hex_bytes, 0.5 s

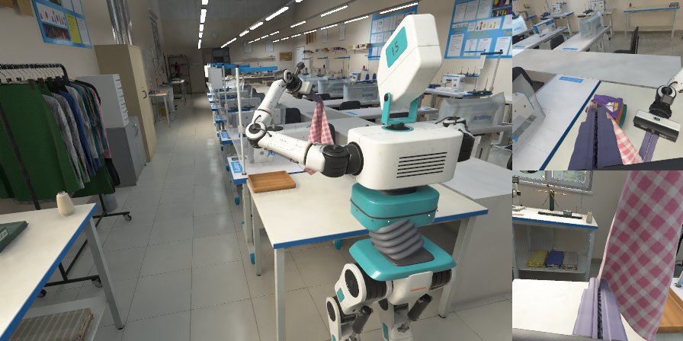R 366 470 1350, -96 27 -3, -3 0 100, 2. L 292 197 1396, 69 46 55, 62 0 -78, 2. Base. Camera 743, -2 37 93, 100 5 0

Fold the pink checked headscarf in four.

80E93B5B58595FD7C9F507067667AF6C96FD8BAF9D800800800
